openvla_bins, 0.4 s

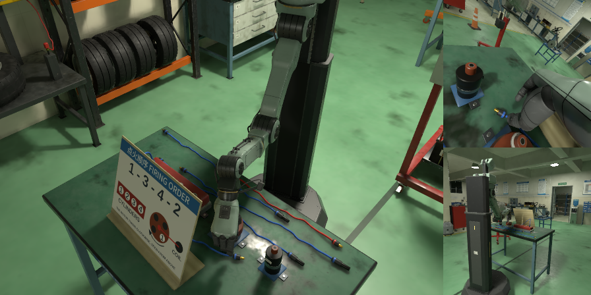R 36 318 1239, 10 77 63, -26 63 -73, 21, tips 19 28 149, 20 84 150, 8 53 90, -13 48 80. Base. Camera 1920, -1 -77 -64

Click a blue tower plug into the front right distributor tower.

129 135 133 128 128 128 47 128 128 128 128 128 128 128 128 128 128 128 128 128 128 128
